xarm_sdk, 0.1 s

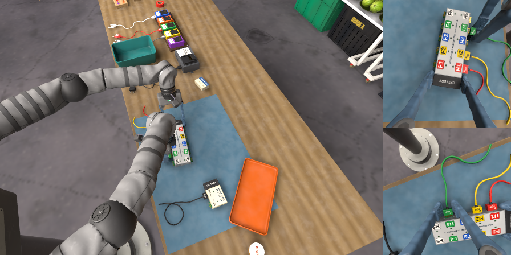R 567 144 19, -7 2 -100, 30 95 0, 23. L 670 272 21, -9 -37 -92, -97 24 0, 69. Camera 515 -240 871, 22 46 -86, 89 -46 -2
right.set_servo_cartesian([566.8, 143.9, 18.7, 180.0, -4.1, 162.7])
right.set_gripper_position(155)
left.set_servo_cartesian([669.6, 272.0, 20.6, -180.0, -22.4, -104.1])
left.set_gripper_position(474)

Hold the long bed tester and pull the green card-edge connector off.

right.set_servo_cartesian([559.2, 148.8, 18.7, 179.9, -4.4, 162.1])
right.set_gripper_position(0)
left.set_servo_cartesian([670.7, 272.2, 16.0, -179.9, -22.1, -102.3])
left.set_gripper_position(405)
